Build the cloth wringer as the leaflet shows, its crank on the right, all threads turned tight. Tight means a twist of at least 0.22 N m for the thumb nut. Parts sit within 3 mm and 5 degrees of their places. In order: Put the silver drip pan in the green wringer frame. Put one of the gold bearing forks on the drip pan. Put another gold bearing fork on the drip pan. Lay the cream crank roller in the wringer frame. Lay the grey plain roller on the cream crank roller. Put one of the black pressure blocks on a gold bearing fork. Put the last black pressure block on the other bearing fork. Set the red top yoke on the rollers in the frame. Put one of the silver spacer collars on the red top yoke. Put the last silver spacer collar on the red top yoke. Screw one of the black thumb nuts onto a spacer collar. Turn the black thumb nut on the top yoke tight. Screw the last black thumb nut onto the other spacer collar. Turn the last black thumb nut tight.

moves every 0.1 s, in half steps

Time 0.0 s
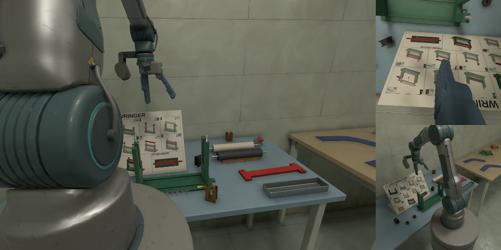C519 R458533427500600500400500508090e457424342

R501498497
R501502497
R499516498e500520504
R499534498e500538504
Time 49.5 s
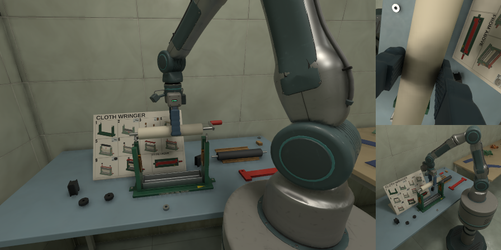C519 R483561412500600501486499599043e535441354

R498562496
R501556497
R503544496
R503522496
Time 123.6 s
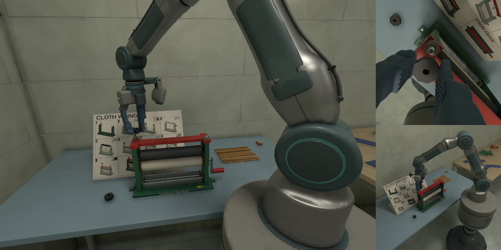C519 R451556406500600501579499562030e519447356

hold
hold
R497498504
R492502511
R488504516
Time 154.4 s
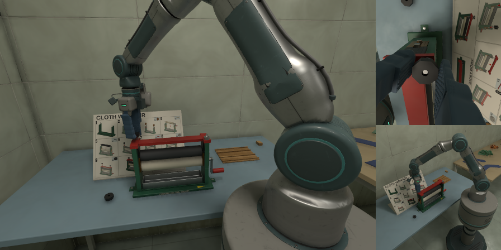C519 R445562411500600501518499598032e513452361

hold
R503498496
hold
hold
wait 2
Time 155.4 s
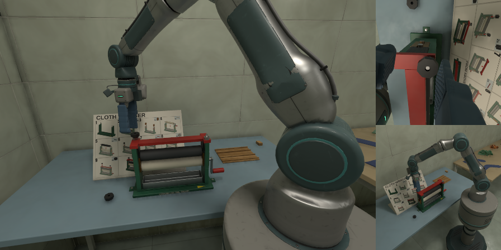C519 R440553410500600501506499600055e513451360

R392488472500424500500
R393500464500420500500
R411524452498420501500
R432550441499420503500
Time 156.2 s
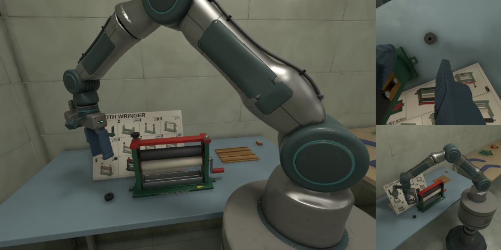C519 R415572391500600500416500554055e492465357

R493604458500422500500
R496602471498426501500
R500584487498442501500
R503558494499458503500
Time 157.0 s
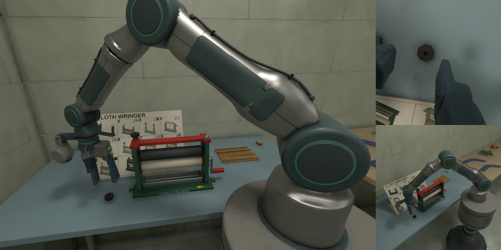C519 R413597385500600500400500496055e484474357

hold
R505518502500500500482
R509542504
R510560506
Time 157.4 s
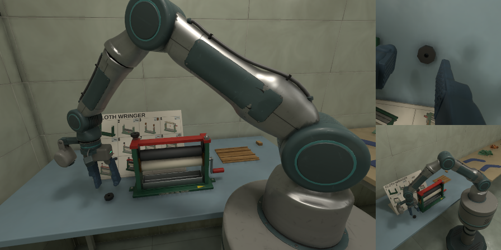C519 R414602386500600500400500496047e482476358

R509562504
R507548501
R504534500
R502522499
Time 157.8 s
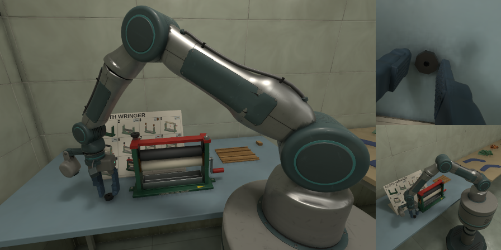C519 R415612387500600500400500496037e479482360

R502520499
R504518498
R505516497
R505510497
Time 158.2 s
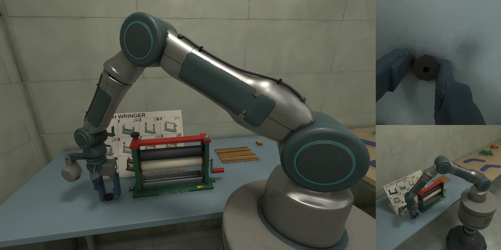C519 R415616387500600500400500496037e478484361

hold
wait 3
R502496499501500502488
hold
hold
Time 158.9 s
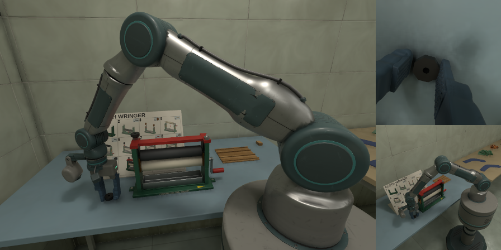C519 R415616387499600500400499496031e478484361

hold
hold
R501498497500500500492
hold
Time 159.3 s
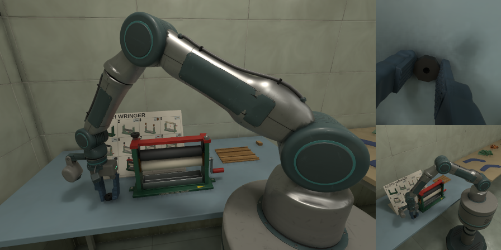C519 R415616387500600500400500496030e478484361

hold
R502472499
R502446499500496500500
R502418499500476500500
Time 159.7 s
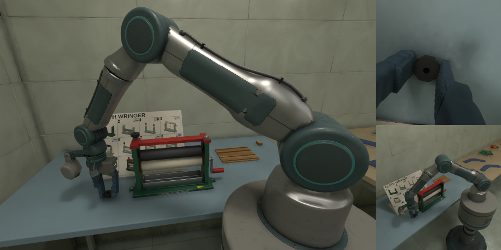C519 R415612387499600500400499495030e479481360

R503404496500452500500
R501390497500438500500
R504384498499432498500
R507382501499432498500
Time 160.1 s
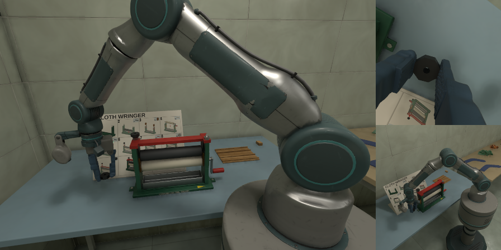C519 R416591387499600500410499457030e487470357

R513384500500430500500
R527386499500430500500
R538388500501430497500
R554396503501432497500
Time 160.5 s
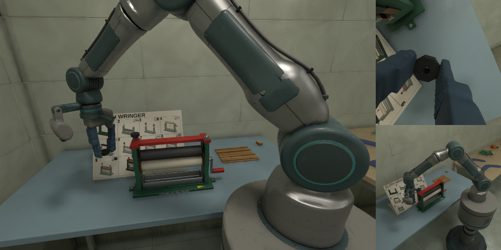C519 R420568387499600500442500419030e498459353

R566404505499432498500
R581416507499430498500
R590424507500430500500
R600438505500430500500
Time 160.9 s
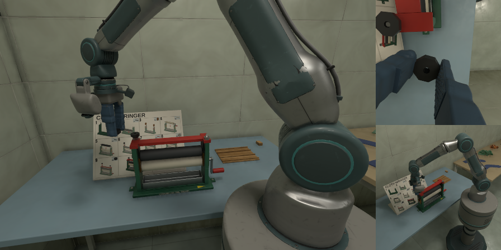C519 R433552388499600500481500402030e514448350

R608448508499432498500
R612460510501432497500
R612468510501430497500
R614472509501430497500
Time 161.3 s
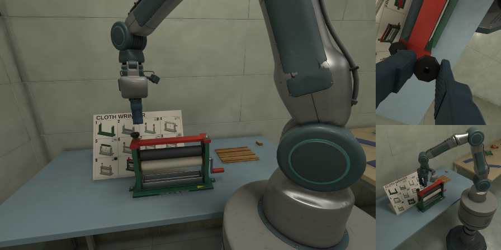C519 R455542390499600500530500405030e532440344

R617476510501430497500
R618482512501430497500
R618490512502430499500
R617498515502432499500
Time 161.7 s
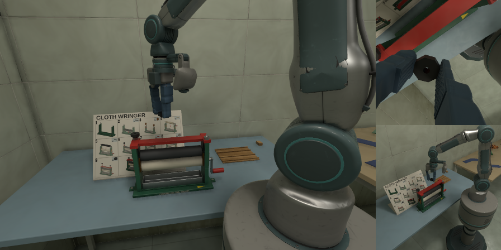C519 R478538393499600499573500431030e547436337

R617508515501432497500
R613522517501430497500
R610534518503430496500
R605546519504432498500
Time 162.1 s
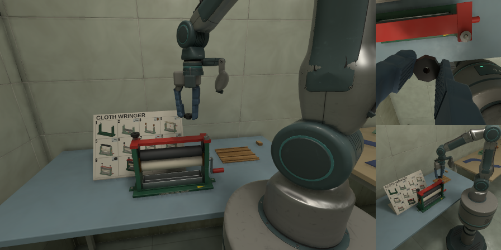C519 R503542397499600499598501480030e556435331

R597552516502436499500
R572550511502448499500
R545544508503462496500
R520536503503480496500
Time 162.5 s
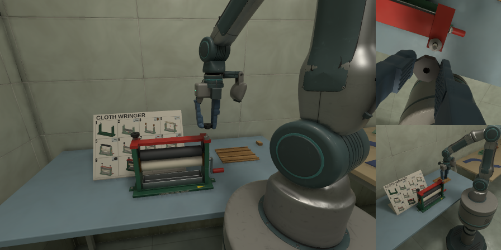C519 R518552400500600500598501518030e556435331

R506524499
R501512497
hold
hold
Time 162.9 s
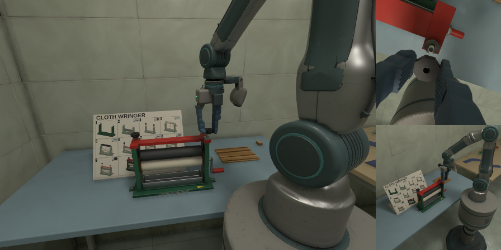C519 R519556400500600500598500521030e555435333

hold
R499500507
R497502515
R495504521
R497506520
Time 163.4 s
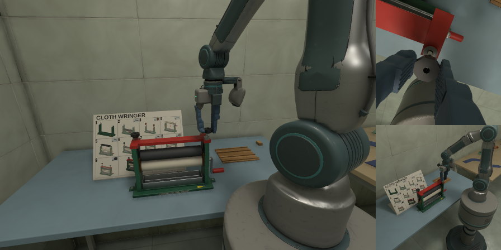C519 R518557403500600500598500521030e554435336

R498506513
R500510504
R500512500
R501514497
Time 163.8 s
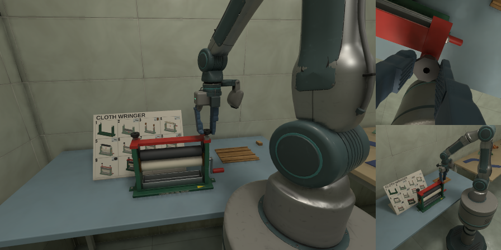C519 R518559405500600500598500521030e552436339

hold
hold
R502498499
hold
R504498498500506500500
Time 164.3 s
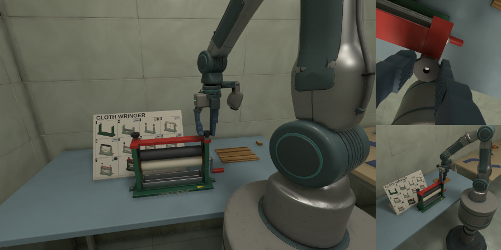C519 R518560405500600500598499521030e552436340

R503498494500536500500
R503498489500574500500
R500498484500602500500
R496498484500616500500
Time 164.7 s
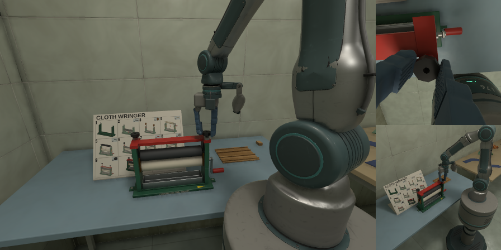C519 R517560403501600500594500467030e552436339

R493498483500624500500
R491498487500624500500
R487498489500624500500
R485498492500624500500
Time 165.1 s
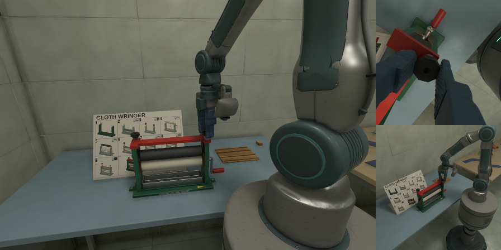C519 R516560401501600500545500410030e552435338

R485498497500624500500
R484498500501622502500
R486500503503622501500
R486500508502624499500
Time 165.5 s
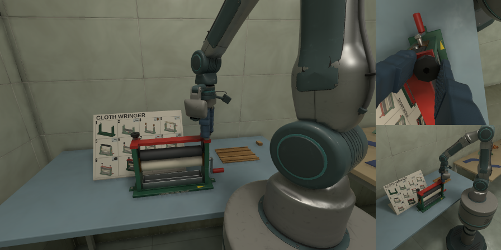C519 R512560401501600500450500413030e551436339

R488500511502624499500
R490500512503622501500
R494500514503622501500
R498500517503624501500
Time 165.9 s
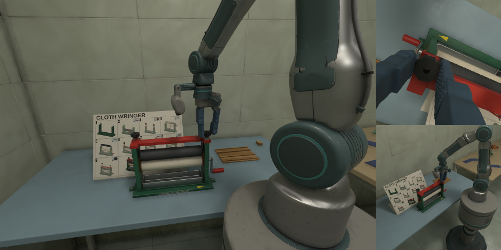C519 R510560403500600499401500483030e549436342

R502500517503624501500
R504500516502622499500
R508500516504622498500
R512500514504624498500
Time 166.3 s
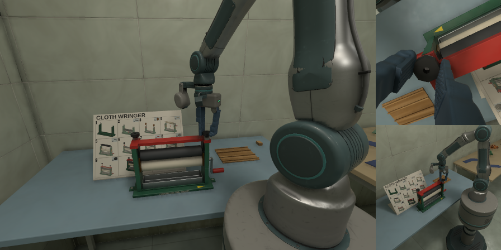C519 R511560406500600499418500557030e549437344

R515500510502624499500
R517500507502622499500
R518500504501622497500
R519498501501624497500
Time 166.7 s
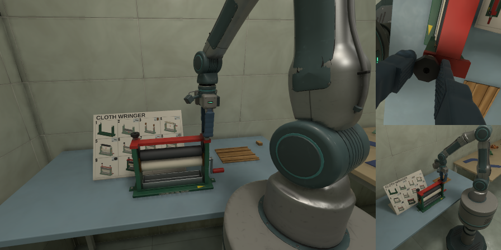C519 R514560408499600500491500600030e549436344

R519498497501624497500
R517498493501618497500
R512498493499594498500
R508498494499562498500
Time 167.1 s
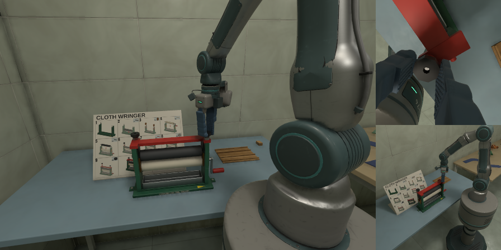C519 R517561407500600500569500572030e551436342

R505498497499532498500
R504498498
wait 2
R502498499500500500512
hold
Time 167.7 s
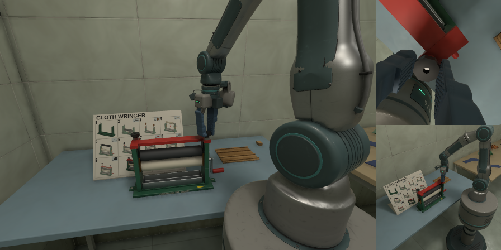C519 R517561407500600500575500566030e551436342

hold
hold
hold
R503498496
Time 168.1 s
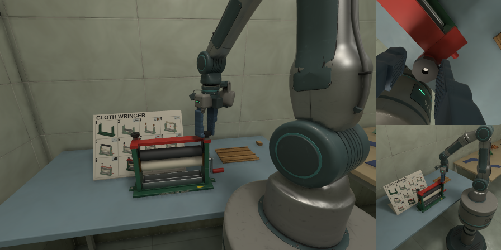C519 R517561407500600500576500566042e551436342

R503498501500486500500
R502498508500462500500
R497498511500430500500
R490498510500402500500
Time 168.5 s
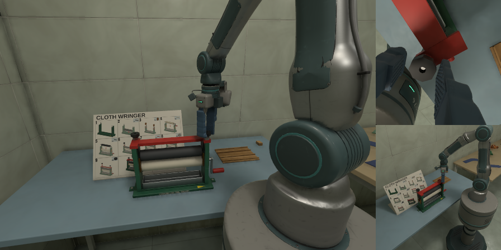C519 R517561408500600500556500583042e550436343

R482498505500386500500
R480498501501382502500
R482498496501382502500
R483498493501382502500
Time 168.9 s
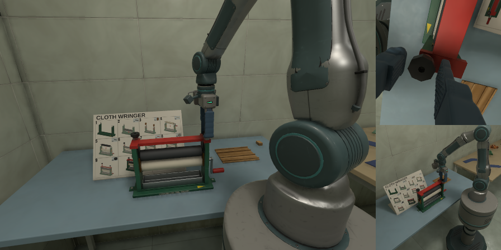C519 R513561409501600500478500597042e549437345

R483498489500380500500
R485498485498380501500
R488498482498380501500
R491496480499382503500
